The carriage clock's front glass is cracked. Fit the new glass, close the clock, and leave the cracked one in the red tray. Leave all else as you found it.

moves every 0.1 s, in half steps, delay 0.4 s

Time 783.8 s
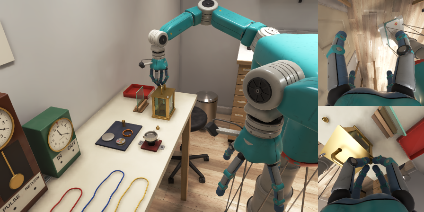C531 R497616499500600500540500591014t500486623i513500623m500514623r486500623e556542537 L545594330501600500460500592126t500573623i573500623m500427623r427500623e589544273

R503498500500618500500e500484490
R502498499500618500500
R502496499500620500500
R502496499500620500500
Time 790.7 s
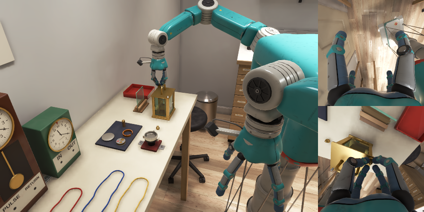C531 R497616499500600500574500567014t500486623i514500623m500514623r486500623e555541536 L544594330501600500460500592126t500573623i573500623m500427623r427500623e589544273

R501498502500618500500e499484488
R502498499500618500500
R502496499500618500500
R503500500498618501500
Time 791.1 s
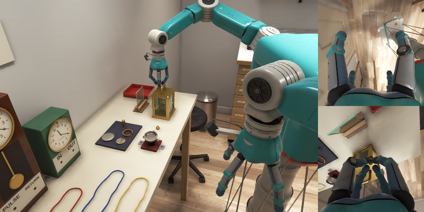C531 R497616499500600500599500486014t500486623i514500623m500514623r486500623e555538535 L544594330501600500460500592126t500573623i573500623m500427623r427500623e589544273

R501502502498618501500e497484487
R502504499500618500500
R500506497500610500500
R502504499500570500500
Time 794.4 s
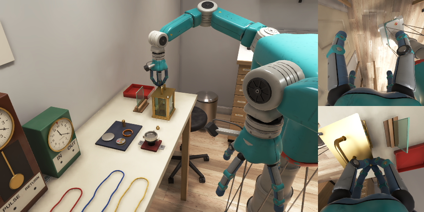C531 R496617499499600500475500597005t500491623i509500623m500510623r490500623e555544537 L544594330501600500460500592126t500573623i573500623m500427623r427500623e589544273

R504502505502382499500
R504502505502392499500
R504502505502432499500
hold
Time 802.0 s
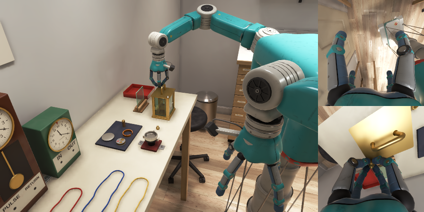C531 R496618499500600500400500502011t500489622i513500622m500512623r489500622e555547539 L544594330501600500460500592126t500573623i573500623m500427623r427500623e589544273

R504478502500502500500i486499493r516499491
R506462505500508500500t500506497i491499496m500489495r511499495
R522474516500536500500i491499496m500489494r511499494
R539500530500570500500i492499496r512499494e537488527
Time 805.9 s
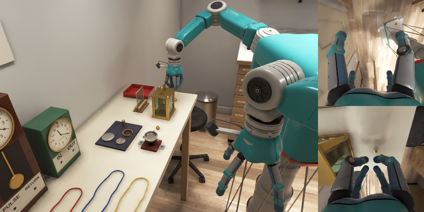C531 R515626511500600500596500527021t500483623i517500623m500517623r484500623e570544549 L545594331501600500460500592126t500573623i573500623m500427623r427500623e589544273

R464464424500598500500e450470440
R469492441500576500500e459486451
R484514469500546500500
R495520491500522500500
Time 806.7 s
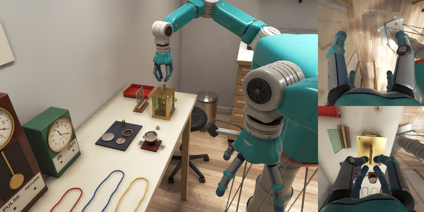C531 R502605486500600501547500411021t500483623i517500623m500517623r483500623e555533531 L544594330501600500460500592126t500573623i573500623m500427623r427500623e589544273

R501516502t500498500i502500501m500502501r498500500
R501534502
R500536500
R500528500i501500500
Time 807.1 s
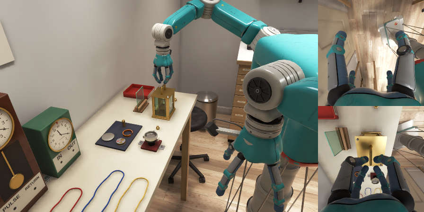C531 R502607485500600500543500410021t500483623i517500623m500517623r483500623e555533531 L544594330501600500460500592126t500573623i573500623m500427623r427500623e589544273

R503514500
hold
hold
hold
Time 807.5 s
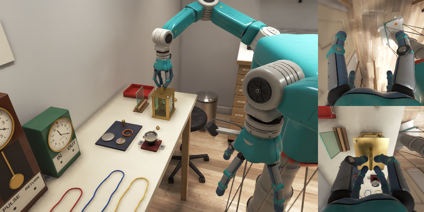C531 R501613486500600500544500410024t500482623i518500624m500519623r481500623e554536531 L544594331501600500460500592126t500573623i573500623m500427623r427500623e589544273

R500500500t500505500i495500500m500495500r505500500
R500504500t500506500m500494500r506500500
Rt500506500i494500500m500494500
R503500500t500506500i494500500m500494500r506500500
Rt500506500i494500500m500494500r506500500
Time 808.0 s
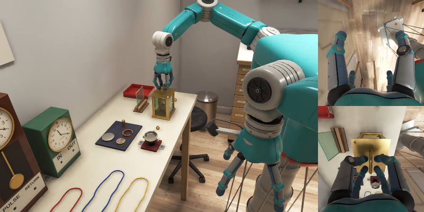C531 R502615486500600500543500410024t500481623i519500623m500519624r481500623e553537531 L544594330501600500460500592126t500573623i573500623m500427623r427500623e589544273

Rt500506499i494500499m500493499r506500499
Rt500506499i494500499m500493499r507500499
R500492500t500503499i494500499m500493499r506500499
R502476499t500500499i494500500r506500500
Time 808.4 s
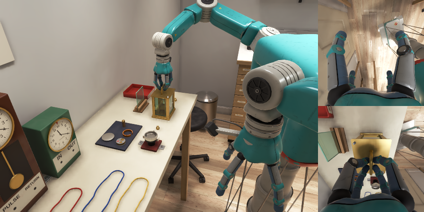C531 R501616486500600500543500410013t500487623i514500624m500514624r486500624e553537531 L544594330501600500460500592126t500573623i573500623m500427623r427500623e589544273

R503460500t500503498i495500497m500495497r505500497
R502446509t500507496i492500494m500491494r509500494
R503436523t500511495i487500491m500486491r513500491
R504450558500500500500t500511494i485500490m500485490r515500490
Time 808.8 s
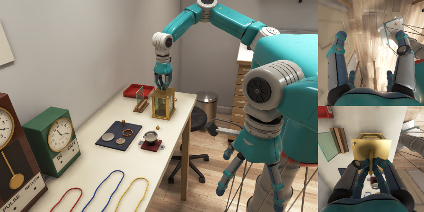C531 R501616486500600500543500410002t500493624i509500624m500507624r492500624e553537531 L544594331501600500460500592126t500573623i573500623m500427623r427500623e589544273

R505476595t500512493i484500490m500484489r515500490
R506510615i484500490m500484489r516500490e544512547
R506538615r515500490e538520542
R506562602m500484490e527530535
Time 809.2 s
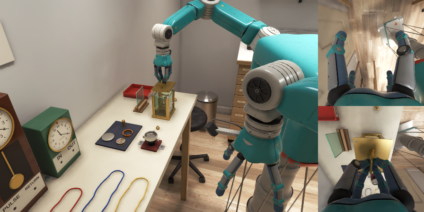C531 R502606488500600500543500410000t500493623i507500623m500506623r494500623e556534533 L544594330501600500460500592126t500573623i573500623m500427623r427500623e589544273

R506576589
R505590575
R504600560
R504602540
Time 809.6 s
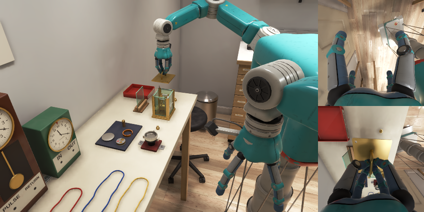C531 R502608510500600500543500410000t500494623i507500623m500505623r494500622e565536542 L544594331501600500460500592126t500573623i573500623m500427623r427500623e589544273

R502594522503500500500
R502568509
R501540502
R502514499
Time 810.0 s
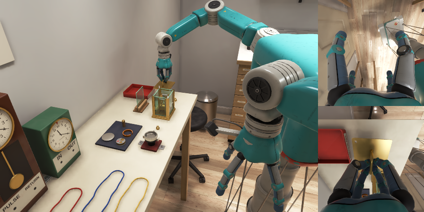C531 R503628527500600499543499410000t500494623i507500623m500505623r495500622e567545547 L544594331501600500460500592126t500573623i573500623m500427623r427500623e589544273

hold
hold
hold
R500498500t500509495i488500493m500489493r511500493
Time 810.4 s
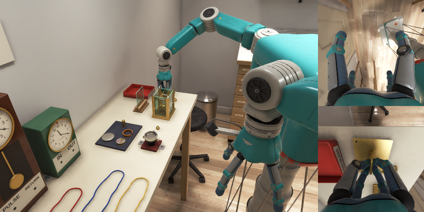C531 R503644530500600500543500410000t500494623i507500623m500505623r495500622e563553546 L544594331501600500460500592126t500573623i573500623m500427623r427500623e589544273

Rt500503498i496500498m500497498r503500498
Rt500495500i505500500m500506500r495500500
R503496500t500487500i513500500m500513500r487500500
Rm500512500
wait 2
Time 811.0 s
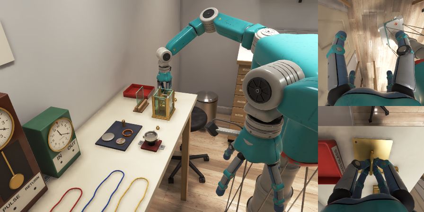C531 R503645530500600500543500410000t500494623i507500623m500506623r494500623e563553546 L544594330501600500460500592126t500573623i573500623m500427623r427500623e589544273

hold
R500494500
R502476499
R502456499
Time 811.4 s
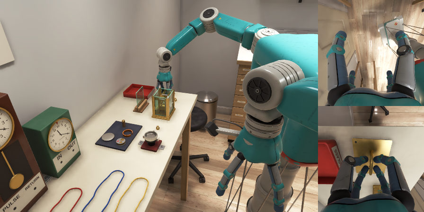C531 R503645530500600500543500410023t500482623i518500623m500518623r482500623e563553546 L544594330501600500460500592126t500573623i573500623m500427623r427500623e589544273

R502442499e514470502
R502434493
R505426468
R510424439
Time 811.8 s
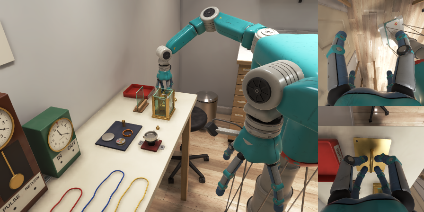C531 R503642530500600500543500410026t500481623i520500623m500519623r480500623e563552547 L544594331501600500460500592126t500573623i573500623m500427623r427500623e589544273

R514434413
R515448399
R516462391497500500500
R517470388e470474465
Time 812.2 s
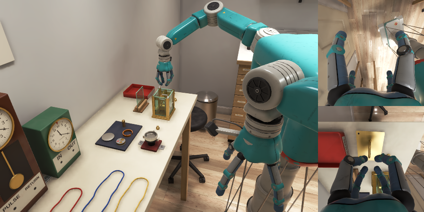C531 R504627525500600501543501410026t500481623i520500623m500519623r480500623e567545547 L544594331501600500460500592126t500573623i573500623m500427623r427500623e589544273

R516480391
R517488398
R513500422
R509508453
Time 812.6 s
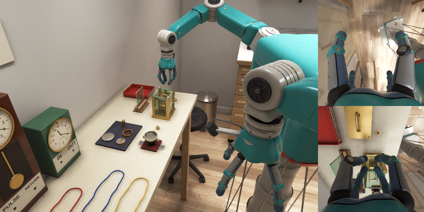C531 R507617503500600500543500410026t500481623i520500623m500519623r480500623e564539543 L544594331501600500460500592126t500573623i573500623m500427623r427500623e589544273

R504506479
R502500493
hold
R501498502
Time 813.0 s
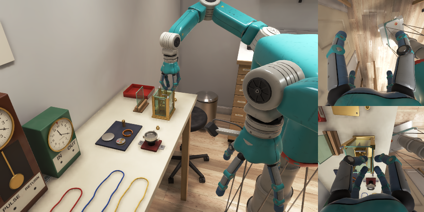C531 R510616484500600500543500410026t500481623i520500623m500519623r480500623e557536535 L544594330501600500460500592126t500573623i573500623m500427623r427500623e589544273

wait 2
R501498502
hold
R501498502
hold
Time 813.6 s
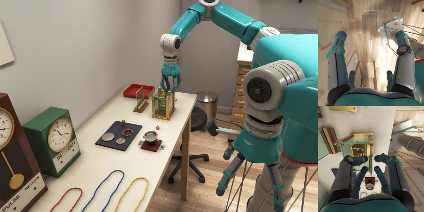C531 R510617482500600500543500410026t500481623i520500623m500519623r480500623e555536533 L544594330501600500460500592126t500573623i573500623m500427623r427500623e589544273

hold
R502516499t500502500i498500500m500498500r502500500
R502534499t500503499i495500498m500495498r505500498
R502532499t500501500i498500500m500498500r502500500
R502520499t500503499i496500499m500495498r504500499
R502510499t500499501i502500501m500501501r498500501
Rt500499501i501500501r499500501
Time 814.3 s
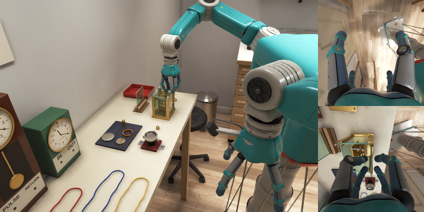C531 R510617483500600500543500410026t500481623i520500623m500519623r480500623e555537533 L544594330501600500460500592126t500573623i573500623m500427623r427500623e589544273

hold
hold
hold
hold
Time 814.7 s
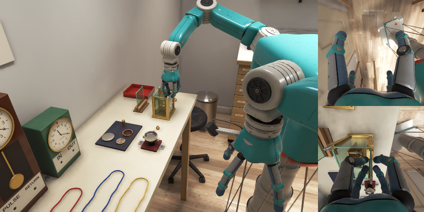C531 R510624482500600500543500410019t500484622i516500622m500515622r484500622e553539533 L544594330501600500460500592126t500573623i573500623m500427623r427500623e589544273

R502496499
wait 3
Rt500506500i495500500m500495500r505500500
hold
Rt500506500i495500500m500495500r505500500
Rt500506500i494500500m500494500r506500500
Rt500506500i494500500m500494500r506500500
Rt500506500i494500500m500494500r506500500
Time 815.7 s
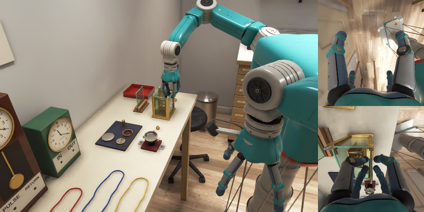C531 R510624482500600500543500410018t500485624i516500623m500516623r484500623e553539533 L544594330501600500460500592126t500573623i573500623m500427623r427500623e589544273

Rt500501499m500499499r506500499
Rt500505497i493500496m500493496r506500496
Rt500511493i486500491m500485491r513500491
Rt500515491i480500487m500479487r519500487
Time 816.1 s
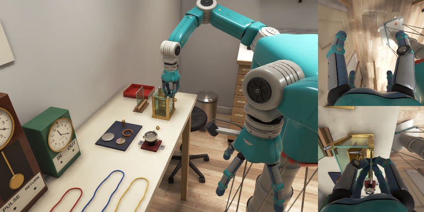C531 R510624482500600500543500410006t500491624i511500624m500510624r490500624e553539533 L544594330501600500460500592126t500573623i573500623m500427623r427500623e589544273

Rt500515491i481500487m500480487
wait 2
R503476500i482500488m500481488
R503454500
R502432499e516470501
R502416499e520462500
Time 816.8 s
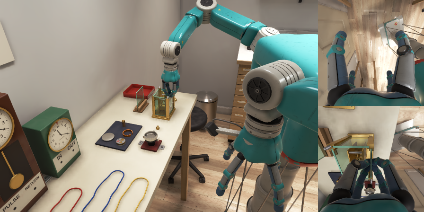C531 R510624482500600500543500410002t500493623i508500623m500508623r492500623e553539533 L544594330501600500460500592126t500573623i573500623m500427623r427500623e589544273

R503408500
R503408500
R501406502
R495408509501500502500
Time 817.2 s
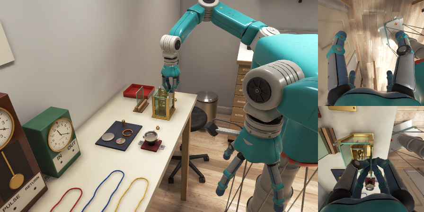C531 R510616482500600500543500410002t500493623i508500623m500508623r492500623e555535533 L544594331501600500460500592126t500573623i573500623m500427623r427500623e589544273

R477430536503500508500
R455458566505500514500
R440492585505500516500
R433518593506500518500
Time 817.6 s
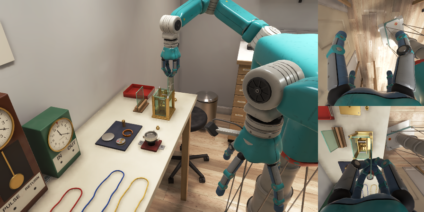C531 R510596483500600500543500410002t500493623i508500623m500508623r492500623e560528534 L544594331501600500460500592126t500573623i573500623m500427623r427500623e589544273

R431534594508500517500e501522514
R435542592508502517500e497524512
R436548590508502519500e494530512
R438552589508500519500e491534512
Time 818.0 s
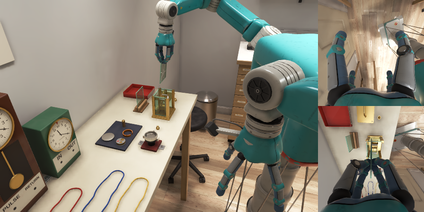C531 R501587495491600503543506410002t500493623i508500623m500508623r492500623e564528536 L545594331501600500460500592126t500573623i573500623m500427623r427500623e589544273

R439556588508500519500e486536508
R440558585508500519500
R442560581506500518500
R445560573505500516500
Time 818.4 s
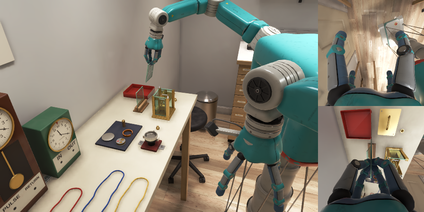C531 R485596515479597508541516410002t500493623i508500623m500508623r492500623e563534539 L544594330501600500460500592126t500573623i573500623m500427623r427500623e589544273

R461550554504500512500
R477534533503500508500
R491516515
hold
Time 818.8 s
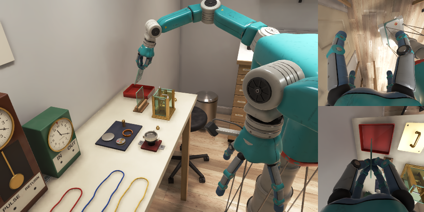C531 R471609534466593512538526411002t500493623i508500623m500508623r492500623e559542540 L544594330501600500460500592126t500573623i573500623m500427623r427500623e589544273

hold
hold
hold
R493514498
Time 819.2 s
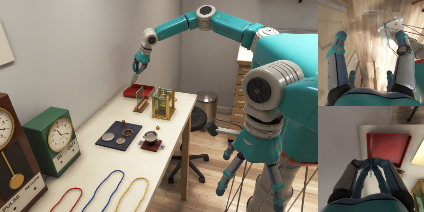C531 R465618542461591514537530412002t500493623i508500623m500508623r492500623e556549540 L544594330501600500460500592126t500573623i573500623m500427623r427500623e589544273

R485532497
R482542496
R483538498
R490530500
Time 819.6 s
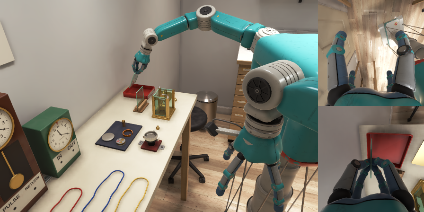C531 R465618542460591514537530412002t500493623i508500623m500508623r492500623e556549540 L544594330501600500460500592126t500573623i573500623m500427623r427500623e589544273

R496518501
R497506500
R500500500
hold
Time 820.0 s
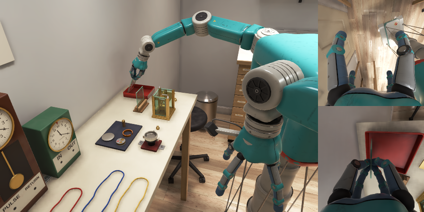C531 R461627542461591514537530412002t500493623i508500623m500508623r492500623e551555537 L544594331501600500460500592126t500573623i573500623m500427623r427500623e589544273

hold
Rt500507496i490499495m500490495r509499495
R503496500t500499500i499500500m500499500r501500500
Rt500498500i501500500m500501500r499500500
Rt500498500i502500500m500502500r498500500
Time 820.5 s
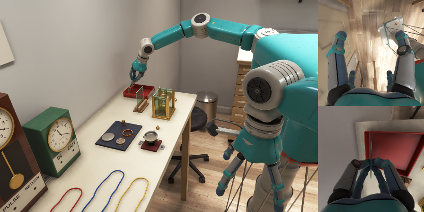C531 R460629542460591514537530412002t500493623i508500623m500508623r492500623e550557536 L544594330501600500460500592126t500573623i573500623m500427623r427500623e589544273

Rt500497499i503500499m500503499r497500499
Rt500492499i508500499m500508499r492500499
Rt500482499i518500499m500518499r481500499
Rt500484500i518500500m500518500r482500500
Ri512500501m500512501r488500501
hold
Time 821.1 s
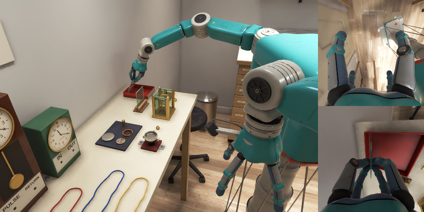C531 R460629542461591514537530412008t500489623i511500623m500511623r490500623e550557536 L544594330501600500460500592126t500573623i573500623m500427623r427500623e589544273

hold
hold
R506500498
R512504496
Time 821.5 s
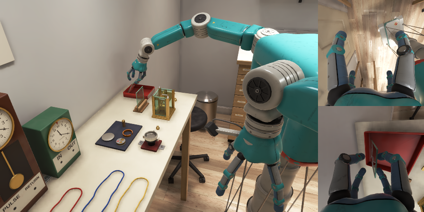C531 R460629542461591514537530412042t500472623i528500623m500528623r472500623e550557536 L544594330501600500460500592126t500573623i573500623m500427623r427500623e589544273

R519510495
R524516492
R525522490
R527528492499498498500
R522532493499498496500
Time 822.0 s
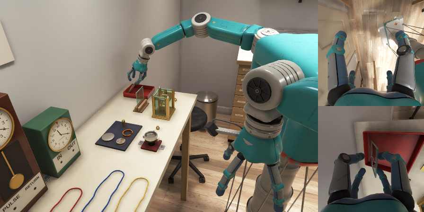C531 R461630541461591514537530412044t500471623i529500623m500528623r472500623e551556536 L544594330501600500460500592126t500573623i573500623m500427623r427500623e589544273

R519532495499500496500
R514530495499500496500
R510528497499500496500
R506526498498500497500
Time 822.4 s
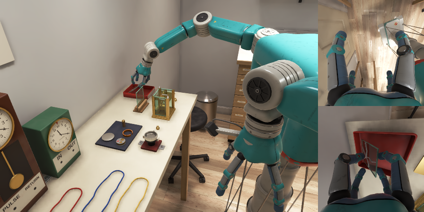C531 R466635539461591514537529412044t500471623i529500623m500528623r472500623e553556539 L544594330501600500460500592126t500573623i573500623m500427623r427500623e589544273

R504518499498500497500
R504510499498500494500
R508504497497500490500
R508498497496500488500
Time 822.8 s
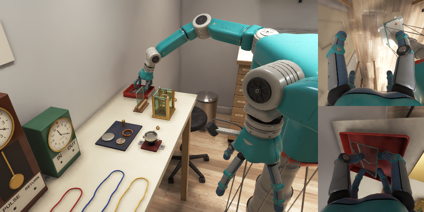C531 R470643538464592513539527412044t500471623i529500623m500528623r472500623e553559539 L544594330501600500460500592126t500573623i573500623m500427623r427500623e589544273

R508492497495500486500
R507476499496500488500
R504454499
R501424492498500494500e505456496
